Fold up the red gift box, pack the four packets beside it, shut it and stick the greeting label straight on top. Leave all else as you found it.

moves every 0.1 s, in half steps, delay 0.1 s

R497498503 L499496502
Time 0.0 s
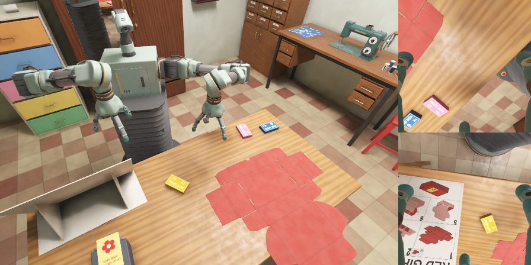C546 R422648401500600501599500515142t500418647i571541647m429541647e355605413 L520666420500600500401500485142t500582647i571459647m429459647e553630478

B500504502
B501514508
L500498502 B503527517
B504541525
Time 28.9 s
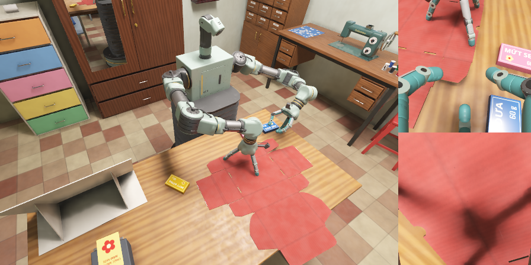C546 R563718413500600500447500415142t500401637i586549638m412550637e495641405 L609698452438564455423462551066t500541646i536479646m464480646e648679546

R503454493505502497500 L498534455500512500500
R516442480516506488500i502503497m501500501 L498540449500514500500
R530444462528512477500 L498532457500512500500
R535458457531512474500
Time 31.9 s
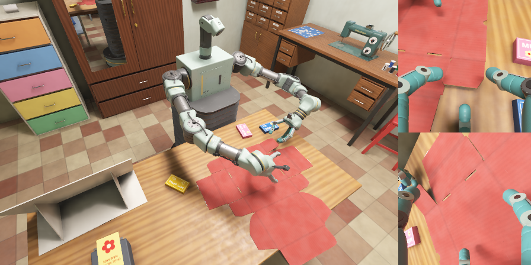C546 R585702391549574546446567449125t500426650i556533651m438536651e499656406 L610706443434564460428461557066t500541646i536479646m464480646e646682535

Rt500506501i494497500m506497501
Rt500506500i494497499m505497500
Rt500507500i495497499m505497500
Rt500507500i495497499m505497500
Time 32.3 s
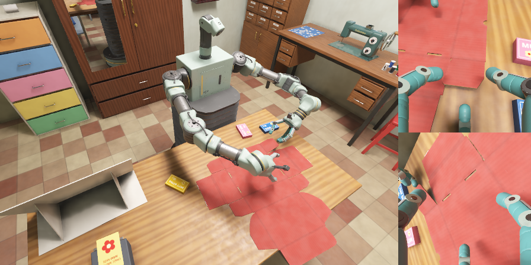C546 R585702391549574546446567449108t500434651i549528651m445532652e499656406 L610706443434564460428461557066t500541646i536479646m464480646e646682535

Rt500508499i495497498m505497499
R497510503t500498496i508504496m491505495 L489502498
R499534502t500504496i502501497m495503495 L478510495500498500500
R499554502t500507497i494497498m498501496 L467514491500496500500
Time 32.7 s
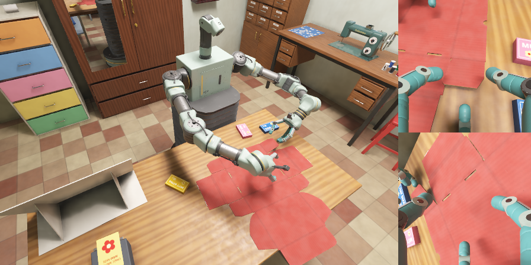C546 R585702391549574546446567449095t500442650i544525649m449529651e499656406 L610706443434564460428461557066t500541646i536479646m464480646e646682535

R499562502t500512499i492495499m505497498 L461510491498494500500
R497558503t500510499i490495499m509495499 L459504491498492500500
R497548503t500508500i496497500m510494500 L457500491499490502500
R497540505t500504500i496498500m512496501 L455498494499488502500
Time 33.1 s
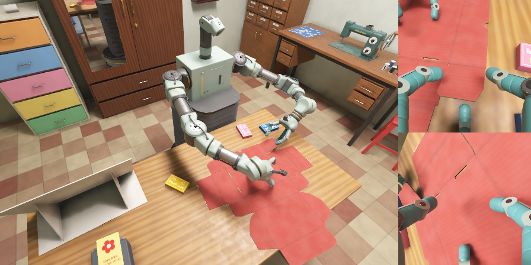C546 R586711391549574546446567449085t500452647i539523647m449526646e500661406 L604708441435564458426461555066t500541646i536479646m464480646e645685535

Rt500504500i498500500m514499501 L455498494499486502500
Rt500504499i493500500m509504501 L457498493499484502500
R503524505t500511498i485497498m517501499 L455496494499484502500
Rt500518496i478494495m523498496 L455498494497484503500
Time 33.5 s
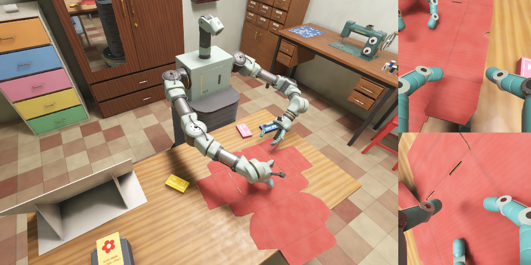C546 R585714391549574546446567449068t500458647i536515645m457514645e501663407 L597708439438563453422461550066t500541646i536479646m464480646e644687535

Rt500498501i504507502m505506502 L453496492497484503500
Ri512512504m498511504 L455498490497482503500
Rt500489502i519517506m491516506 L452496488499482502500
Ri519518504m490517505 L457488483499484502500m501501500
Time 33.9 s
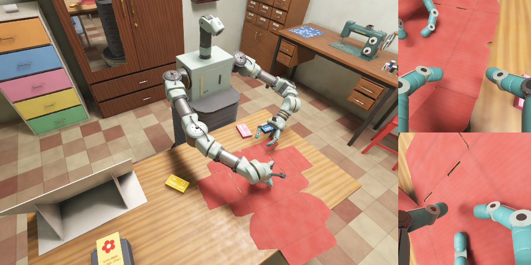C546 R586715391549574546446567449047t500463646i525510643m472510643e502663407 L590708438442561446419461543067t500541646i536479646m463478646e642691535

Ri519518504m487517505 L462470476500486502500
Ri518518503m487518504 L474454469499490502500m504505500
Ri516518502m486519503 L489442463m507507500
Ri514518501m486519502 L501448469498498500500m511508500
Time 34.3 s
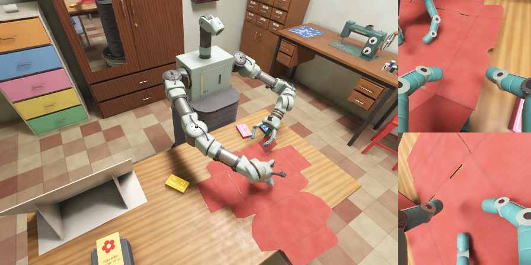C546 R586713391549574546447567449060t500459647i535515646m470515646e501663407 L585705435447561441415460535072t500541646i536479646m457474647e641691531

Ri512518501m484519502 L503462477m515509499
Rm485519502 Lm518509498
Ri509518501m484519502 Lm520510498
Rm483520502 Lm522510497
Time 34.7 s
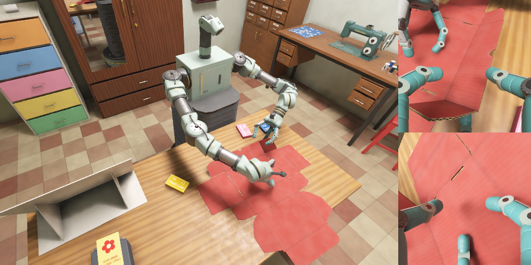C546 R586713391549574546447567449064t500459646i539518646m468517646e501663407 L585699431447561441415460534074t500541646i536479646m454476647e641688526

Ri508519501 Lm522510497
Rm482521501 Lm522511496
Ri507519501m481521501 Lm522511495
Rm481521501 Lm522511495
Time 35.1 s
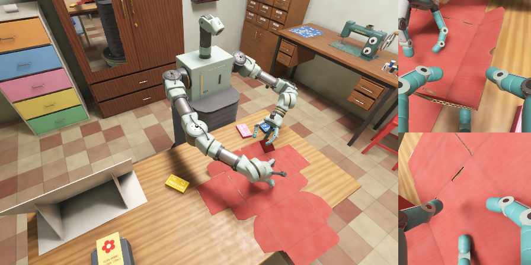C546 R586713391549574546447567448065t500459646i538519646m468519646e502662407 L585699431447561441415460534070t500541646i536479646m459477647e641688526

Ri507519502m480521501
Ri507519502 Lm520511495
Ri507519502m480521501
Ri507519501m480521501
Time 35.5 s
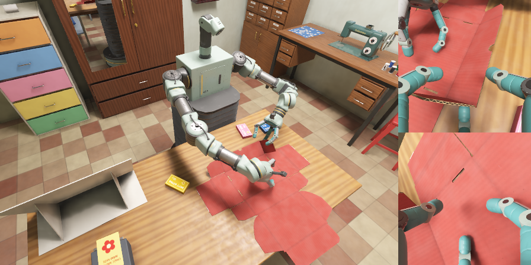C546 R586712391549574546447567448066t500459646i537520647m466520646e502662407 L585699431447561441415460534067t500541646i536479646m464479647e641688526

Rm479521501
L495494497m517510495
L495504505501502498500
L494518518505502495500m516510495
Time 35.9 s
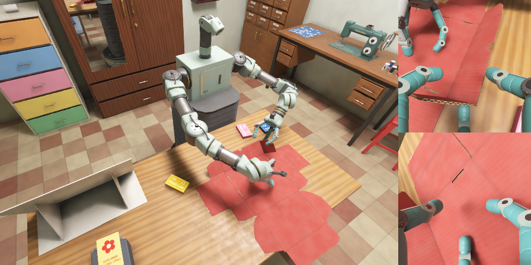C546 R586712391549574546447567448066t500459646i536521647m466520646e502662407 L585699431447561441415460534066t500541646i536479646m466479647e641688526

Ri507518500m478521500 L494532528508504492500
L493538532508502492500m511509496
L494542526506502492500m507507497
Rm477521501 L492540518m503504499
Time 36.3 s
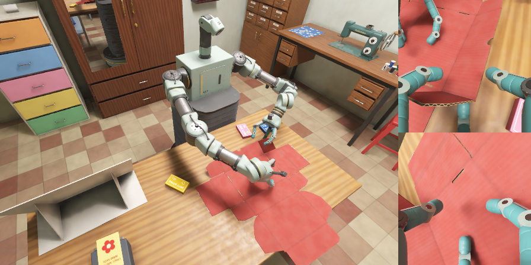C546 R586712391549574546447567448066t500459646i536521647m466520646e502662407 L585704435449565444414462534059t500541646i536479646m475484644e642688528

L494528508m499502500
L494514501m495500502
L486504493m493498502
Rm476521500 L475500487m491494502
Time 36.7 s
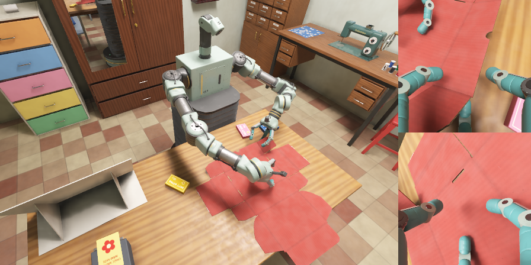C546 R586712391549574546447567448066t500459646i536521647m466520646e502662407 L584709437450567445413463534057t500541646i536479646m476487644e642690530

Ri506518500 L463500482m492494502
L460498478m494495501
L469492481497496503500m496497501
L480484484494490508500
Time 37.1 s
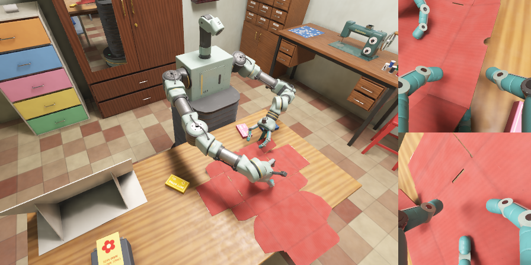C546 R586712391549574546447567448066t500459646i536521647m466520646e502662407 L579709435450567445413463534064t500541646i536479646m466481646e640691526

Rm475521500 L497468486490486509500
L506452482490486509500e495508497
L515442474491490506500
Ri506518499 L515440468
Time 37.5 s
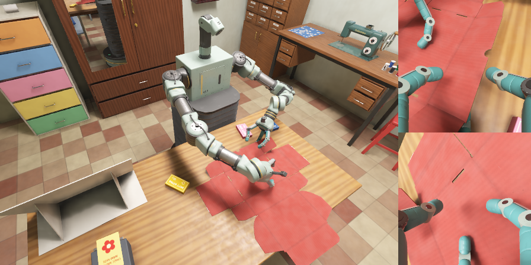C546 R586712391549574546447567448066t500459646i536521647m466520646e502662407 L578705432451562439413461530067t500541646i536479646m462479647e639693525

L514456470m505500499
L508472482
Rm474522500 Lm510501499
Ri505517500 Lm512501499
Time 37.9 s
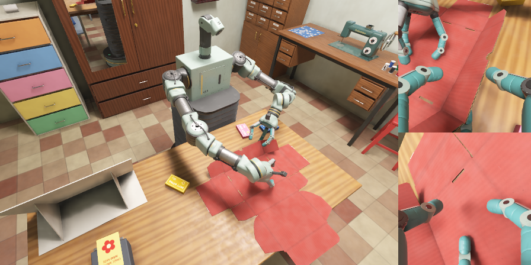C546 R586712391549574546447567448067t500459646i537522646m466520646e502662407 L580698428451560437413460529071t500541646i536479646m457479647e639690522

Lm513501498
Ri504516501 Lm514502498
Lm514502498
Lm514503498
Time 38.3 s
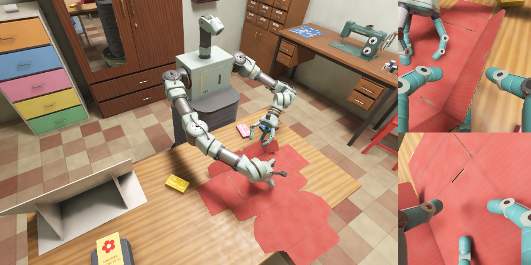C546 R586712391549574546447567448067t500459646i537522646m466520646e502662407 L580698428451560437413460529070t500541646i536479646m460478647e639690522

Rm473522499 Lm514503498
hold
Lm513504497
Ri504515501 Lm513504497
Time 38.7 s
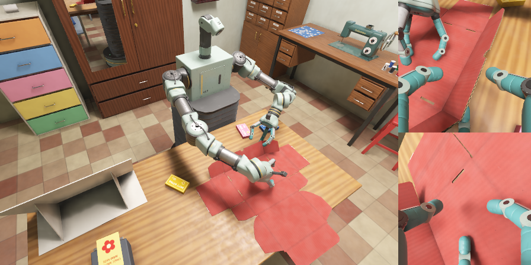C546 R586712391549574546447567448067t500459646i536522646m465520646e502662407 L580698428451560436413460529067t500541646i536479646m463478647e639690522

Lm512504497
hold
Ri504515502 L504492489m511504498
L514482470500498500500m510504498
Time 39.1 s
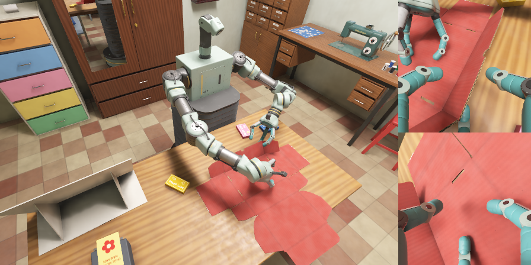C546 R586712391549574546447567448067t500459646i536522646m465520646e502662407 L580698428451560436413460529066t500541646i536479646m465479646e639690522

L527476447
Ri504514501 L536480424
L540494417
L539512419500500498500m509500499
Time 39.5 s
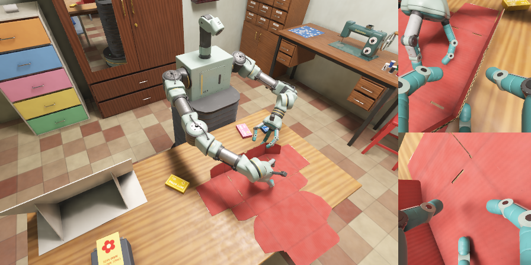C546 R586712391550574545447567448067t500459646i536521647m463520646e502662407 L583695422452560436413459528065t500541646i536479646m466482646e639688517

Rm476522499 L534524433m508497500
L525532441m512490501
Ri499511501m481521499 L522536452m513485502
Ri497510501m486521499 L517534459m513482502
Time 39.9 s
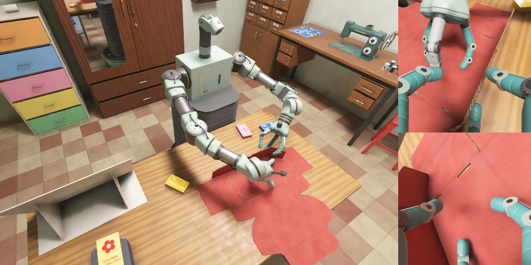C546 R586712391550574545447567448076t500459646i541524647m456522647e502662407 L589697412451561437413459528066t500541646i536479646m460496644e636686511

Ri496509501m489520500 L515530466m513477503
Ri495508501m491519500 Lm514471505
Ri493507500m492519500 Lm513469505
Ri493507500m494519500 Lm512473503
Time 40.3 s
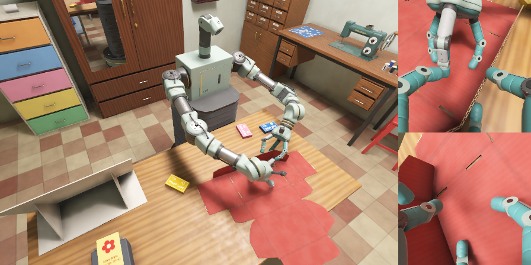C546 R586712390550575545446567448077t500459646i541524647m455521647e502662407 L591701408451561438413459528065t500541646i536479646m461495644e635687509

Ri492507500m496519500 L503508487m514472502
Ri491506500m498519500 Lm514470501
Ri490506500m499519500 Lm515468501
Ri489505500m501519500 Lm515466500
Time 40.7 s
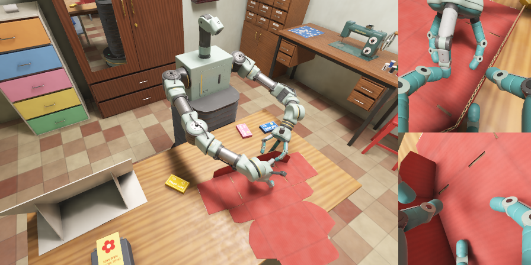C546 R585712391549575545446567448076t500459646i541523647m456521647e502662407 L591701408451561438413458527066t500541646i536479646m460494645e635687509

Ri490506500m499519501 Lm513469499
Rm496520501 Lm511470498
Ri493507500m493520502 Lm509472498
Lm507475498
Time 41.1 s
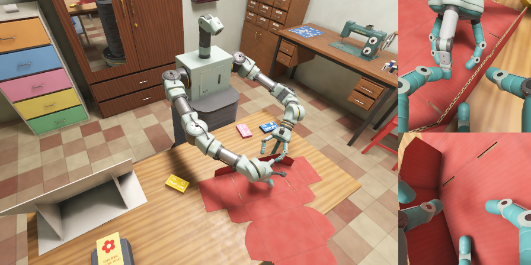C546 R585712390549574545446567448064t500459646i534520647m467520646e502662407 L591701407451561437413459527064t500541646i536479646m468479646e635687509

Ri495508500m488520502 Lm506476497
Rm485520502 Lm505480497
Ri497508500m484521502 Lm505482497
Ri497508501m482521502 L495498505496500499500m505484498
Ri498508501m481521502 L480488521492502502500m504485498
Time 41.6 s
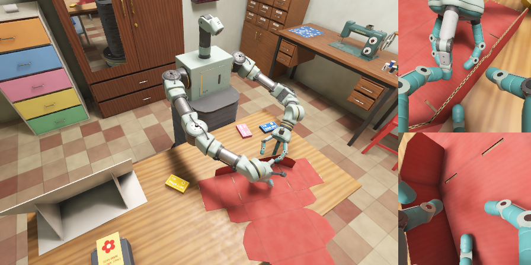C546 R585712390549574545446567448061t500459646i533520646m471520645e502662407 L591701407452561437413459527068t500541646i536479646m469470646e635687509

Rm480521502 L461486536489500505500m504489498
Ri500509501m479521502 L444488542485500508500m504495499
Rm478522502 L433498538485496508500m505503500
R496528511i502510501m477522501 L431508530486496509500m505508500e478558521
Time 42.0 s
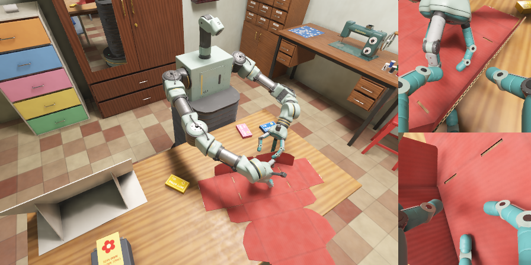C546 R586713390549574545446567449061t500459646i532519646m470520646e502662407 L586700411451557434414458528075t500541646i536479646m468456645e635690513

R496518511i503510501m476522501 L449510518489496507500m504510500
R496504511m475522501 L471508509m501510500
R498490509i504510501m473522501 L489502505m496512501
R496480507m474521500 L497500503m494510501
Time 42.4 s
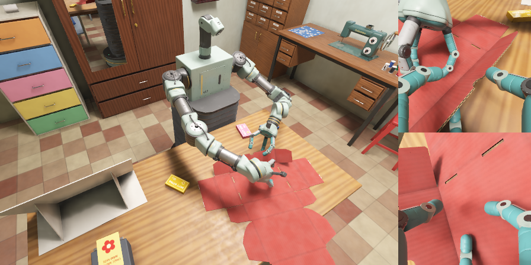C546 R586712391549574546446567448063t500459646i533522647m468521646e501662407 L577701415450550429415457529068t500541646i536479646m472467646e632698515

R495484505i503506500m478518499 Lm495508501
R495490503i502496499m485513498 Lm496505500
R498496492500510500500i500492499m494506498
R505498476500524500500m500502499
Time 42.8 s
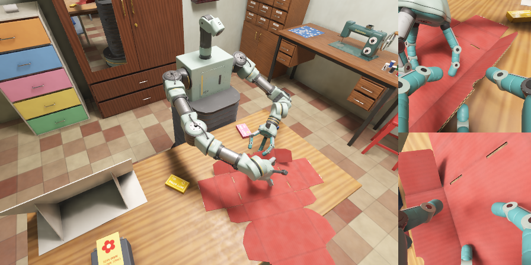C546 R586709391548575546446567449084t500459646i536529647m448535648e500660406 L577701415450550429415457529066t500541646i536479646m466478647e632698516

R511498458498540500500i499495500m506498500
R516496447498552500500m511495501
R517494441498560500500i500499500m513492501
R519494438498562500500m512489500
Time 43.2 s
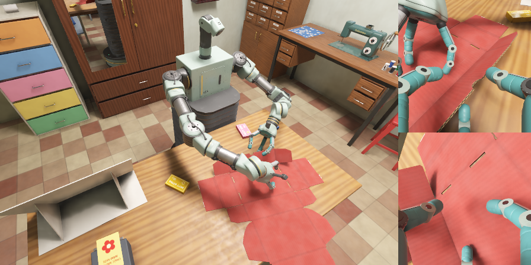C546 R588710385555575536437566459079t500459646i536521647m450534647e498661406 L577701415450550429415457530066t500541646i536479646m464479646e632698516

R520494438498562500500m509489499
R520494438499560502500m506492499
R516506453499548502500
R510524471498532500500
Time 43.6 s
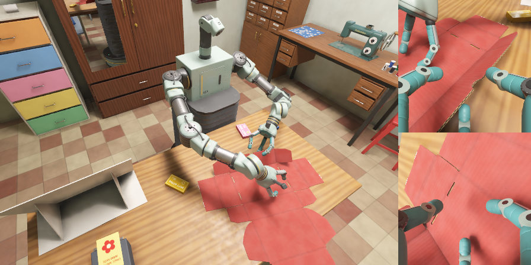C546 R591709374563576515426565483068t500459646i536521647m462522647e496660405 L577701415450550429415457530066t500541646i536479646m464479646e632698516

R503542487
R499548496500506500500
R498536500
Rm501504501
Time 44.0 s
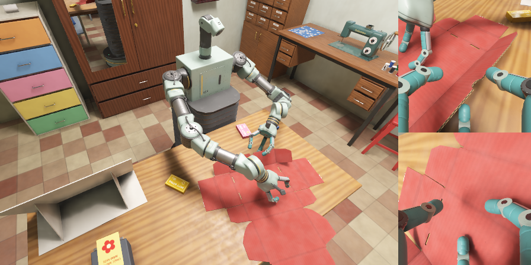C546 R593713369565576505424565494065t500459646i535518646m464517646e496662405 L577701415450550429415457530066t500541646i536479646m464479646e632698516

Ri502506502m500505502 L504490489
Ri503507502m501509502 L505476478
Ri503508503m501511503 L508466465
Ri504509503m501512503 L511464458
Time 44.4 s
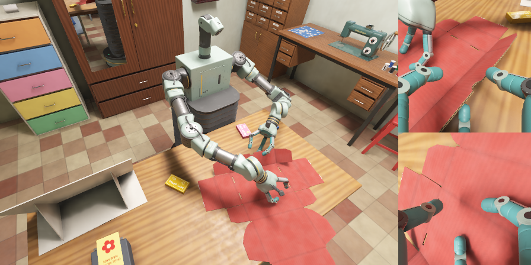C546 R592714369564576505424565494063t500459646i535514645m463513645e497663405 L577699414450550429415457530066t500541646i536479646m464479646e632697514

Ri504510503m501513503 L512468452
R503526505i505511503m501515503 L514474445
Ri505512503m501516502 L514484443m503501500
Ri505513503m501516502 L515492441m504501500
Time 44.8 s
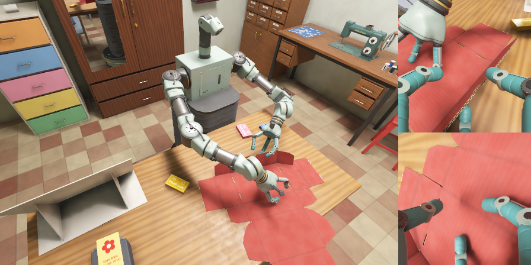C546 R592714369564576505424565494063t500459646i535514645m464514646e497663405 L579694407450550429415457529068t500541646i536479646m461479647e631692508

Ri505514502m499515502 L516500443m506500500
Ri505515502m499516502 L514506445m507500500
Ri504515502m498517502 L510506457m510496500
Rm495518503 Lm513492500
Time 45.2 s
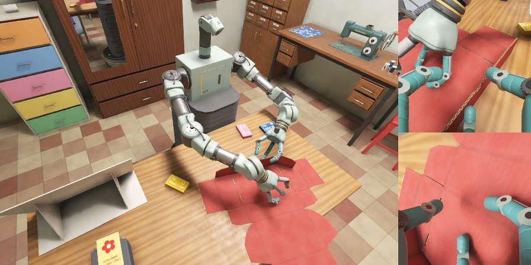C546 R593713369565576504424565494064t500459646i539516646m468516645e497663406 L581693398450551430415456529069t500541646i536479646m456487646e629689502

Ri498516501m491518503 L504504483m515489501
Ri496517501m488518503 Lm517486501
Ri494517501m486519503 Lm518485501
Ri493517500m484519503 Lm519484501
Ri492517500m483520503 L499500496m520482500
Ri492515500m481520502 L491496512493494497500m521481500
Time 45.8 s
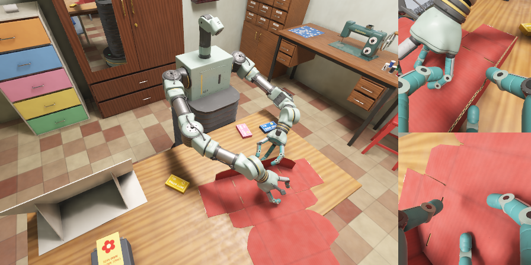C546 R593713368565576504425565492064t500459646i542517647m472518645e498663406 L581694396449551431415455529069t500541646i536479646m456490645e628689500

Ri491516500m480521502 L483498533493492497500m522480500
Ri491516499m479521502 L479506552m521482499
Ri491517499m478522501 L483512568497496497500m518486498
Ri491518499m478523501 L487514579506500492500m512491497e523512546
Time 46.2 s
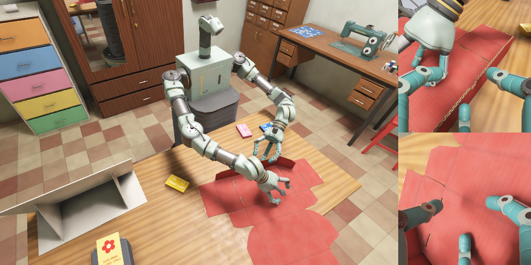C546 R593713368565576504425565493064t500459646i539518647m470518646e497663406 L579694400452551429414456527065t500541646i536479646m468476647e630691503

Ri492519499m477523501 L499508582515504486500m506494498
Rm476524501 L516498576528508477500m501497499
L538492565538512469500m498500500
Rm475524500 L561486550547514462500m495502500
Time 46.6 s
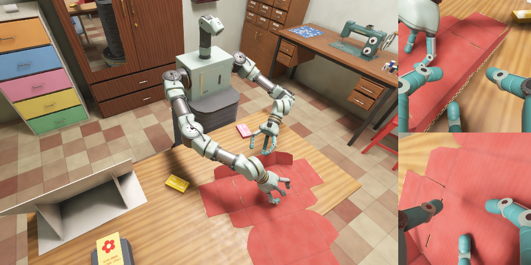C546 R593713367565576504425565493063t500459646i535520646m468518646e497663405 L578696413454558433412460525065t500541646i536479646m479467645e634690510

Ri494518500m474525500 L578484535552516459500m490507501
Ri495518500m473525500 L586482527554516457500m490508501
Rm472525500 L588486519550516460500m492506501
Rm472526499 L586502507543512465500m494506501
